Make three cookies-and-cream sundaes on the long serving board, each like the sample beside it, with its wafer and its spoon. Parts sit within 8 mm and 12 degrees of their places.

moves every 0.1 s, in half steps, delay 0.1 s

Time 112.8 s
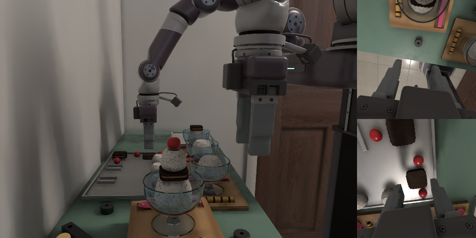C510 R478555446500600500492500600050e520444457 L530527344500600500495500600053e556406360

R501538501
R501536501
R501524501
R501510501
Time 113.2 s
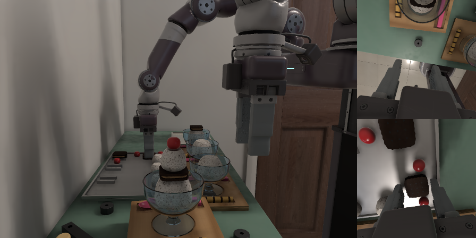C510 R478563446500600500492500600050e519450457 L530527344500600500495500600053e556406360

R501502501
hold
hold
R501498501500500500490
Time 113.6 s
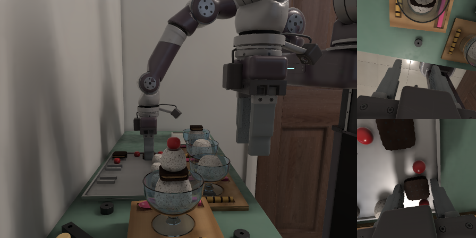C510 R478564446500600500492500600050e518451457 L530527344500600500495500600053e556406360

hold
hold
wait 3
R503478500
R508456494
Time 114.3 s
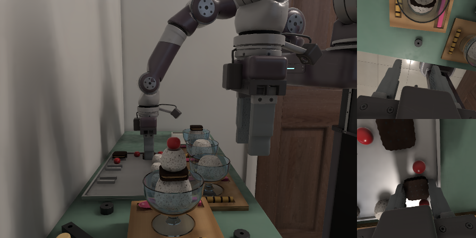C510 R478564446500600500492500600042e518451457 L530527344500600500495500600053e556406360

R523440469
R543438445500502500500
R557442424
R563450414500502500500
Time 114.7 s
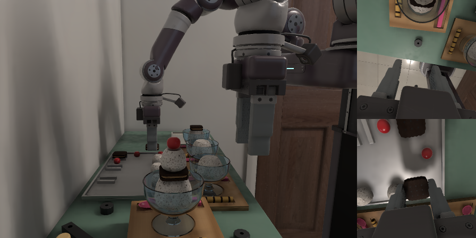C510 R482554440500600500493500600042e522441453 L530527345500600500495500600053e556406360

R569460408
R569464408499502499500
R570466407
R572466405499502499500
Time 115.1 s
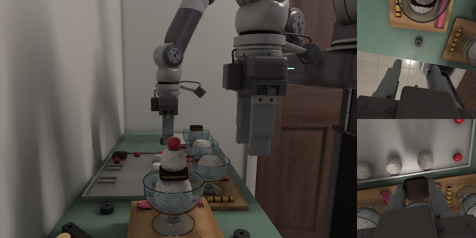C510 R493546424499600501494499600042e531432442 L530527344500600500495500600053e556406360

R572468405499504499500
R570468407
R567476410
R562486416
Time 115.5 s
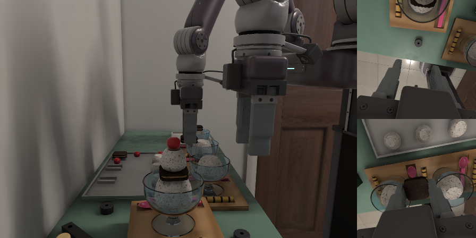C510 R507539404499600500496500600042e542427431 L530527344500600500495500600053e556406360

R547504437
R530518462500502500500
R514516483
hold
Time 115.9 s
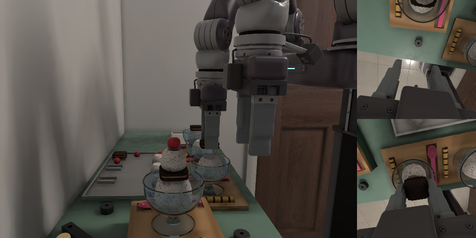C510 R519538388500600501496499600042e548429423 L530527344500600500495500600053e556406360

hold
hold
R503512503499498499500
R501524501
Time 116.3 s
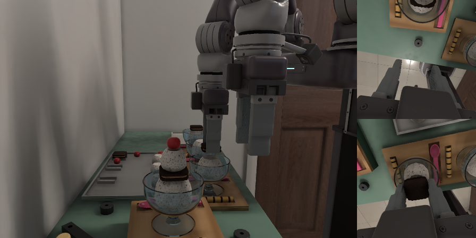C510 R519539387500600500497500600042e548430423 L530527344500600500495500600053e556406360

R501522501
R501510501499500501511
hold
hold
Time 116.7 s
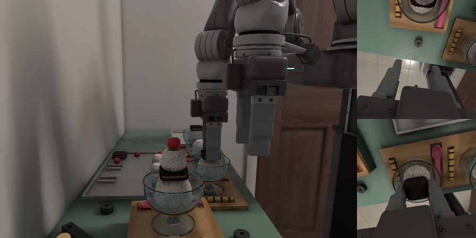C510 R519543387500600500496500600046e547433422 L529527344500600500495500600053e556406360

hold
hold
hold
R500480503
R496462507
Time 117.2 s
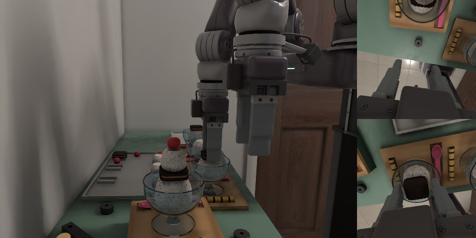C510 R519543387500600500496500600053e547433422 L530527344500600500495500600053e556406360

R478462529500496500500
R460476558501490499494
R443492579501482499500
R434504589500478500500
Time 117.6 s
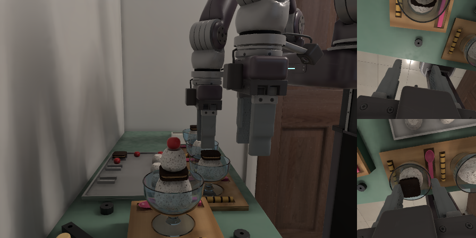C510 R515537393500600500493500600048e545428427 L530527344500600500495500600053e556406360

R430510593500474500500
R431514595501472501500
R433518593501472501500
R434526589501474501500
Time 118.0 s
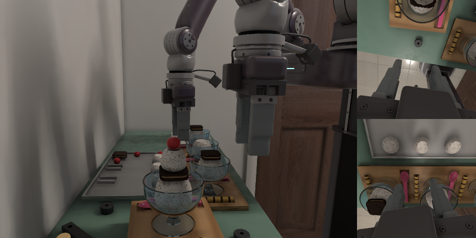C510 R500539411501600500475501597047e536428437 L529527344500600500495500600053e556406360

R439540580501478501500
R450554568501482501500
R470552544
R488544522499496501500
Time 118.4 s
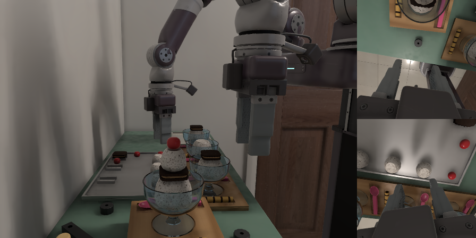C510 R488547427501600500460500592047e527435446 L530527344500600500495500600053e556406360

R499524507
R500508503
R501500501501500501500
hold
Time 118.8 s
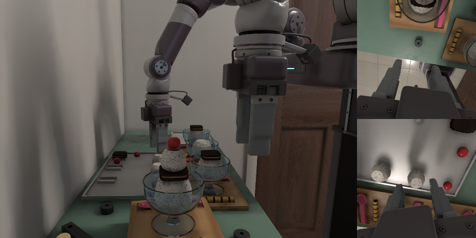C510 R486553430500600499458501591047e525440447 L530527344500600500495500600053e556406360

R501498501
R501500501
R501514501
R503532503
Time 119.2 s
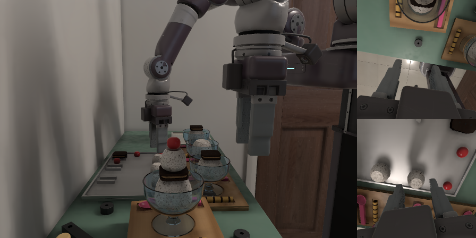C510 R486553430500600500458500591047e525441447 L530527344500600500495500600053e556406360

R503542503
R500540503
R501526501
R501512501
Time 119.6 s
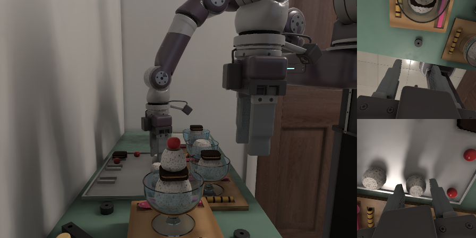C510 R486561430500600500458500591047e523447446 L530527344500600500495500600053e556406360

hold
hold
R501498501499500501486
hold
